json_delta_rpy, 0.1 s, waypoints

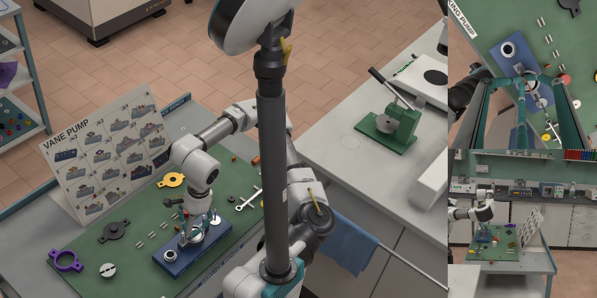R 360 -31 91, 7 7 -100, 50 -87 -2, 1, tips 0 -5 198, 9 6 200, -5 1 198. Camera -281 596 1375, 45 -53 -72, -73 -68 5

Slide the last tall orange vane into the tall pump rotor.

{"arm": {"position": {"x": 0.0, "y": -0.4, "z": -8.0}, "rotation": {"roll": 0.1, "pitch": 0.2, "yaw": 0.1}, "grip": 0.33, "thumb": {"thumb_x": 0.0, "thumb_y": 29.0, "thumb_z": -14.0}, "index": {"index_x": -39.0, "index_y": -24.0, "index_z": -24.0}, "middle": {"middle_x": 36.0, "middle_y": -20.0, "middle_z": -22.0}}}
